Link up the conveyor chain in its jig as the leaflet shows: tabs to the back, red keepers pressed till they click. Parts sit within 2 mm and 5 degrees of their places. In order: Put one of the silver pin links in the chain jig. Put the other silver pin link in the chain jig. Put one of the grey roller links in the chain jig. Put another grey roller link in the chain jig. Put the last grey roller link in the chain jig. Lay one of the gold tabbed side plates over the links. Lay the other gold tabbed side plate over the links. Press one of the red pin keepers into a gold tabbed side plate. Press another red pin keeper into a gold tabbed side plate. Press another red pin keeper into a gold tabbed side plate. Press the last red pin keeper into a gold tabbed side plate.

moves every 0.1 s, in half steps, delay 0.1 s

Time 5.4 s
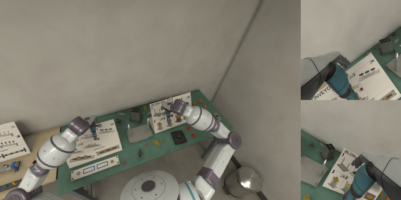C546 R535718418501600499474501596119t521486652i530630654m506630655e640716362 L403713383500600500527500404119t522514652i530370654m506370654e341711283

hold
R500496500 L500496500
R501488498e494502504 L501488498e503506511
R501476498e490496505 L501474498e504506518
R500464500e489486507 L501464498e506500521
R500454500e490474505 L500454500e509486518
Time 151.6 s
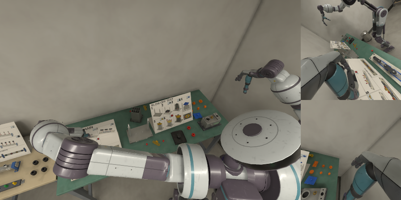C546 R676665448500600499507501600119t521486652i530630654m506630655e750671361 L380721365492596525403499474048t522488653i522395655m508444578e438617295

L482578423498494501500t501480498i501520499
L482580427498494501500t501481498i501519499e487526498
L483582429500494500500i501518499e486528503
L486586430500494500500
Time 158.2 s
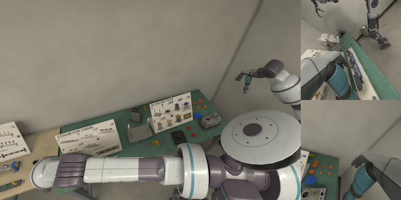C546 R676665448500600499507501600119t521486652i530630654m506630655e750671361 L372766331490596524407500463083t521512652i521372653m508446593e430638293

hold
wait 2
L508484507499500498500t500493501i500509502
L520464514495502496500t500490501i500513502
L536448528493502492500t500487501i500515501
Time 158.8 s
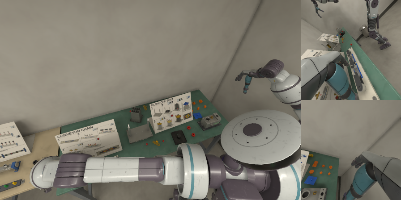C546 R676665448500600499507501600119t521486652i530630654m506630655e750671361 L373764332491597524407500463080t522510653i522375654m508446593e431635293

L556442542491502489500t500489500i500512500
L568440556490502487500t500489500i500510500e521448504
L576440561489504488500t500489500i500510498
L578442564490504487500t500490499i500511492
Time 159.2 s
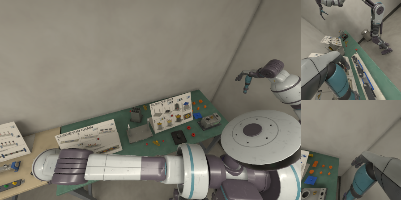C546 R676665448500600499507501600119t521486652i530630654m506630655e750671361 L385752340497598518407504464057t522496653i522391654m508446593e435624294

L578444569491502489500t500489493i501511487
L579446570491502489500t502488485i503510483
L580448572492502491500t503489482i503509488
L580450572494502490500i502509494
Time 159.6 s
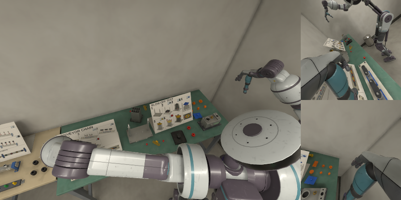C546 R676665448500600499507501600119t521486652i530630654m506630655e750671361 L401741354504599511406508465034t523480643i524407638m508446593e440614298

L578452573494500490500t500494493i501510499
L576454574495500491500t499492498i501511500
L577456576496500493500t500490499i501505500
L579458579496500493500t500492500i501505500
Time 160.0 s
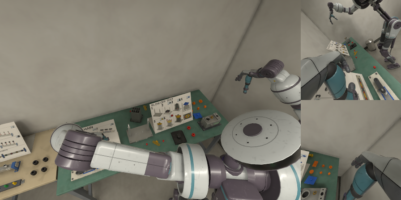C546 R676665448500600499507501600119t521486652i530630654m506630655e750671361 L415733366509599507407510465022t524473633i526417636m508446593e443608302

L577462580497500495500t500493500i500504500
L576464581497500495500t500493500i500504500
L577466583t500500499i500505498m500500499
L576468586498498497500t500503500i500501500m500500501
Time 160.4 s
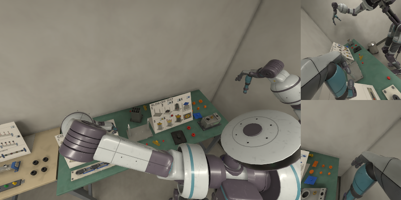C546 R676665448500600499507501600119t521486652i530630654m506630655e750671361 L431725382511599504407512465009t524463634i526423636m508446593e447603308

L576470586499498498500t500501500
L572474588500498500500t500497500m500500501
L573478589500498500500i500499500
L572482590500498500500t501496498i501504498m500500498
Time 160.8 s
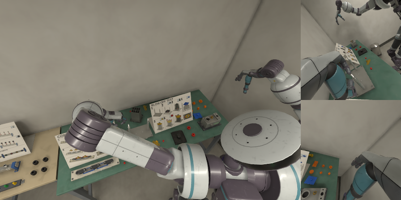C546 R676665448500600499507501600119t521486652i530630654m506630655e750671361 L449719402512599502407512464008t524463633i526424636m509446593e450599318

L569486594501496502500t500498500i500499500m500500499e516494557
L567490595502496503500i500499500
L563494591m500500501
L541496560504498503500
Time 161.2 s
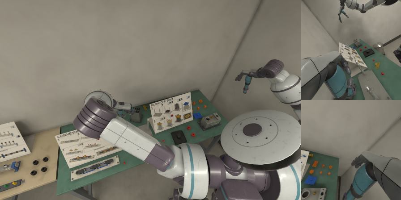C546 R676665448500600499507501600119t521486652i530630654m506630655e750671361 L463716421510599501408510463006t524460633i527423635m509446592e454598331

L514498524
hold
hold
hold
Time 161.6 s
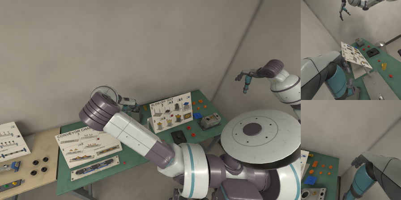C546 R676665449500600499507501600119t521486652i530630654m506630655e750671361 L467716426509600502408509462006t524460633i527423635m509446593e455598332

hold
L502502503
L500502504
hold
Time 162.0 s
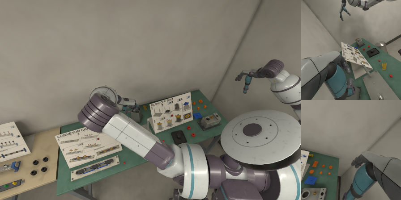C546 R676665448500600499507501600119t521486652i530630654m506630655e750671361 L467716426509600503408510462006t524460633i527423635m509446593e454599332

hold
hold
hold
hold
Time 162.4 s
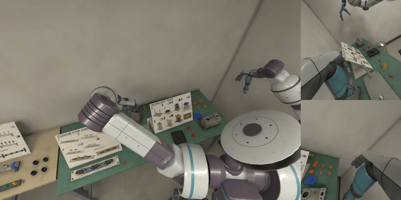C546 R676665448500600499507501600119t521486652i530630654m506630655e750671361 L466716426509600503408510462006t524460633i527423635m509446593e454599332

L524504539501498502500
L549506578500498504500
L562514603501496506500
L563518607502496508500
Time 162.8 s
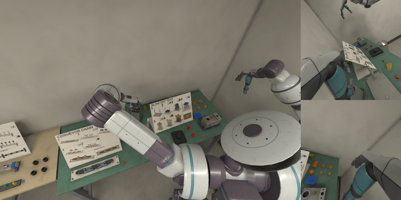C546 R676665448500600499507501600119t521486652i530630654m506630655e750671361 L472717436508600503408508461006t524460633i527423635m509446593e456599338

L559526604504496507500e523522581
L551530602507496508500e515532576
L544540599507494508500e516538578
L540548599508494509500e523540581
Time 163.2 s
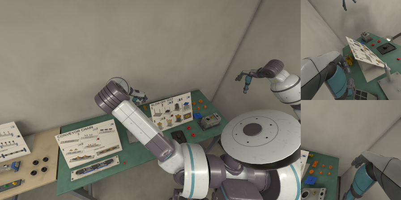C546 R676665448500600499507501600119t521486652i530630654m506630655e750671361 L483722457502600504409504459006t524460633i527423635m509446593e461603355

L537558598508496509500e515554579
L534566598508496509500e515562579
L527572593507496508500
L521582587507496508500
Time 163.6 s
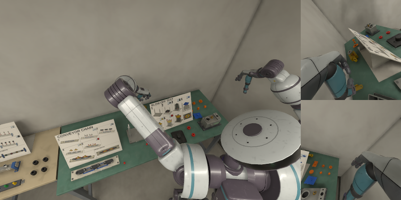C546 R676665448500600499507501600119t521486652i530630654m506630655e750671361 L491736479495600507410499456006t524460633i527423635m509446593e467616377

L514590577507496508500e511578565
L510596570508496507500e505586557
L502602561507496505500e507588553
L502606552506498506500e512590553
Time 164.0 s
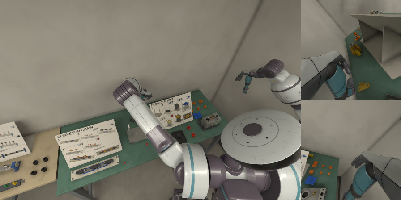C546 R676665448500600499507501600119t521486652i530630654m506630655e750671361 L493755493490599510411496454006t524460633i527423635m509446593e471632390

L498594538505498504500e508576539
L498576524
L496554509
L497534504
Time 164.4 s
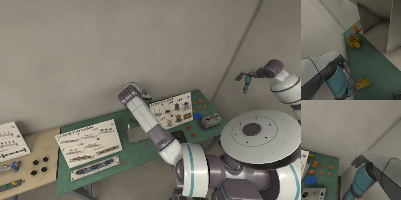C546 R676665448500600499507501600119t521486652i530630654m506630655e750671361 L493771499489599511412495453006t524460633i527423635m509446593e473645397

hold
L499506498
hold
hold
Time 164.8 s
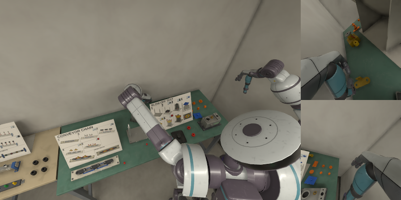C546 R676665448500600499507501600119t521486652i530630654m506630655e750671361 L493773499488599512412495453006t524460633i527423635m509446593e473647397

L500502500
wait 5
L501498497
hold
hold
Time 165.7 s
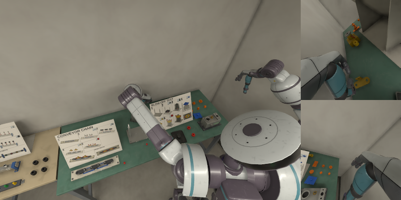C546 R676665448500600499507501600119t521486652i530630654m506630655e750671361 L493773499488599512412495453006t524460633i527423635m509446593e473647397

hold
L504518491501500502500
L507534484
L506542485
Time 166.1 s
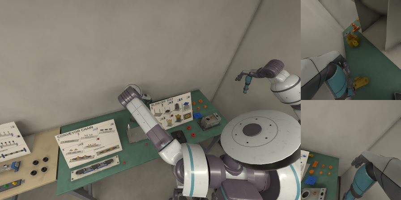C546 R676665448500600499507501600119t521486652i530630654m506630655e750671361 L494776497488598512412495453006t524460633i527423635m509446593e472648397

L503534496
L499530503
L498530501
L500524500
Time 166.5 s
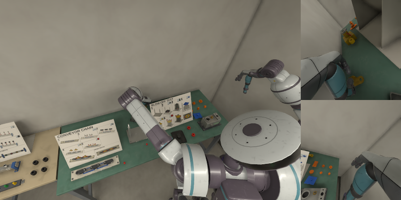C546 R676665448500600499507501600119t521486652i530630654m506630655e750671361 L494783497488598512412495453006t524460633i527423635m509446593e472652398

L498514501
hold
L500502500
hold
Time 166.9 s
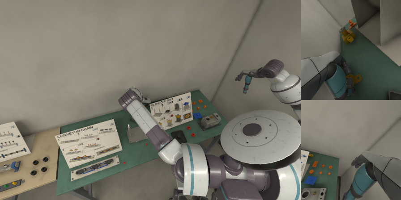C546 R676665448500600499507501600119t521486652i530630654m506630655e750671361 L494785497488598512412495453006t524460633i527423635m509446593e472654398

Lt500496500i500503500
Lt500495500i500505500
Lt500495500
Lt500497500i501505500
Lt500497500i501505500
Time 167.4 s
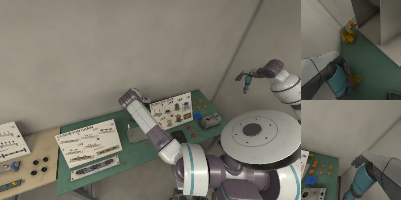C546 R676665448500600499507501600119t521486652i530630654m506630655e750671361 L494785497488598512412495453000t524455633i527428635m509446593e472654398

Lt500497500i501505500
Lt500497500i500505500
Lt500496500
Lt500499499i500501499
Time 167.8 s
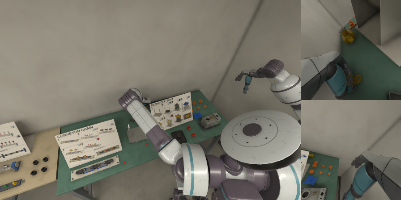C546 R676665448500600499507501600119t521486652i530630654m506630655e750671361 L494785497488598513412495453000t524453634i527433636m509446593e472654398

Lt501496497i501504497m500500497
Lt501494495i501507495m500501496
hold
Lt501493497i502507496m500500496
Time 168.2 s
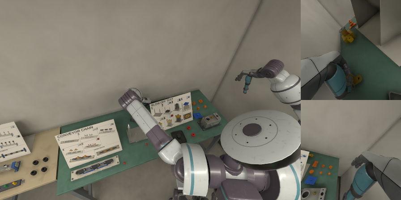C546 R676665448500600499507501600119t521486652i530630654m506630655e750671361 L494785497488598512412495453000t524452632i528433635m509447589e472654398

Lm500500496
Lm500500496
Lm500500496
hold
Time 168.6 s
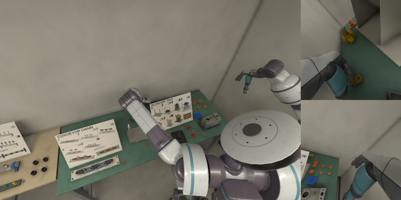C546 R676665448500600499507501600119t521486652i530630654m506630655e750671361 L494785497488598513412495453000t525451632i529433635m509446585e472654398

L500498500m500500496
L501486497
L501470497m500499497
L500446491
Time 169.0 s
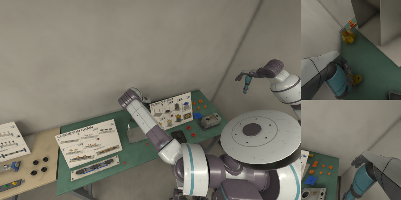C546 R676665448500600499507501600119t521486652i530630654m506630655e750671361 L494782497488598513412495453000t525451632i529433635m509446581e471652397

L498430480500498500500
L494412469500496500500m500499498
L489402456497496499500
L482400444496494498500
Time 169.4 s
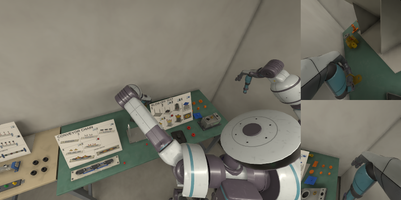C546 R676665448500600499507501600119t521486652i530630654m506630655e750671361 L493766491488598513413495452000t525451632i529433635m509445579e469637390

L477406435496492497500
L473414428496488498500
L471418424496488497500
L467426417496486497500
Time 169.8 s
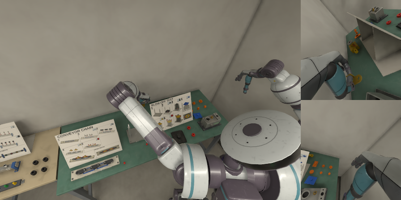C546 R676665448500600499507501600119t521486652i530630654m506630655e750671361 L488750479488599511416496446000t525451632i529433635m509444578e465624379

L462432413496486497500
L459438411496484497500
L457442407495484496500
L454450406494482497500
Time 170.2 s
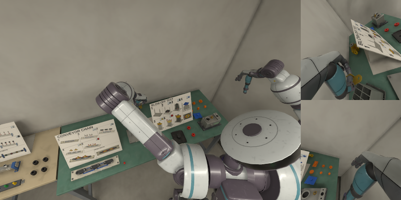C546 R676665448500600499507501600119t521486652i530630654m506630655e750671361 L481736462489599509422498438000t525451632i529433635m509444578e460609361

L450456404495480498500
L449462402495478498500
L447466401495478498500
L444474401495478498500
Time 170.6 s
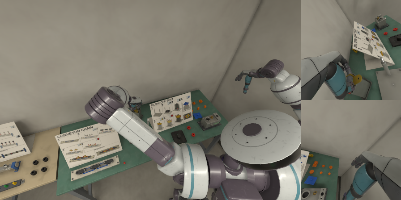C546 R676665448500600499507501600119t521486652i530630654m506630655e750671361 L470727439491599506433498426000t525451632i529433635m509444578e457597336

L441480400495476498500
L439486401495474498500
L438490402495472498500e505474415
L436498403496472500500e505480419
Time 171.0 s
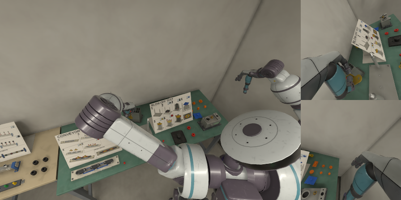C546 R676665448500600499507501600119t521486652i530630654m506630655e750671361 L458723419492600502447497415000t525451632i529433635m509444578e458591318

L435504401496472500500e508484424
L433512402497472502500e510486432
L433516405498470501500e507492434
L434524407498468501500e504496438
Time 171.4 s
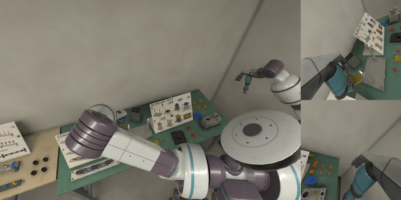C546 R676665448500600499507501600119t521486652i530630654m506630655e750671361 L445725400492600500465497407000t525451632i529433635m509444578e458589302

L433530409497468502500e502504442
L434536411497468504500e496512445
L433540414498468505500e491518443
L434546416500466504500e485526442
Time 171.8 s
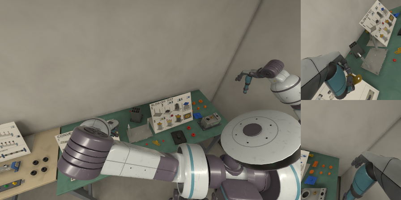C546 R676665448500600499507501600119t521486652i530630654m506630655e750671361 L431732381491600497487496401000t525451632i529433635m509444578e457592289

L436552419500466504500e481536442
L438560423501466506500
L440564426501464506500
L444570429504464507500
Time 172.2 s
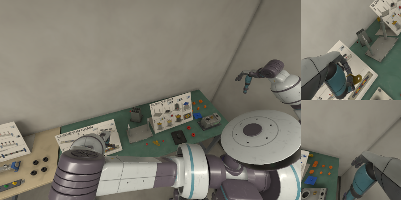C546 R676665448500600499507501600119t521486652i530630654m506630655e750671361 L419744365490599497511498401000t525451632i529433635m509444578e452602276

L445572430504464507500
L450578436505464509500
L455580440505464509500
L467574454507470508500
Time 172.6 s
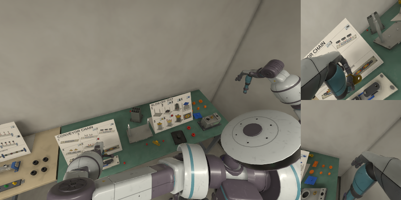C546 R676665448500600499507501600119t521486652i530630654m506630655e750671361 L409759352486599497535502406000t525451632i529433635m509444578e446619259

L476564465504476507500
L486546480503484505500
L494530490
L499514498
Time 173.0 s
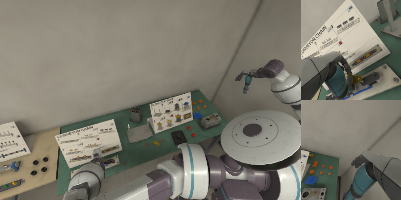C546 R676665448500600499507501600119t521486652i530630654m506630655e750671361 L405769347484599499546506411000t525451632i529433635m509444578e444631252

hold
Lt502494497i500508496
hold
hold
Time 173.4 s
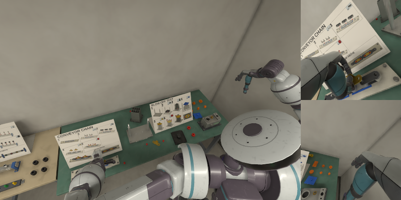C546 R676665448500600499507501600119t521486652i530630654m506630655e750671361 L405771347484599498546506411000t525452633i528433635m509444578e444633251

hold
hold
L502502499501500502500
L503504496505504504500
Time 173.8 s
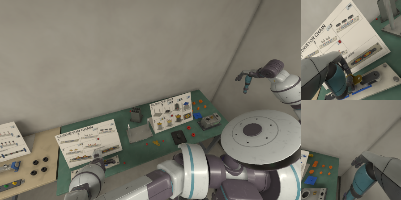C546 R676665448500600499507501600119t521486652i530630654m506630655e750671361 L405771347483599498546506411000t525452633i528434635m509444578e444634250

L504506495507506505500
L502506496
L501506497
L498508501
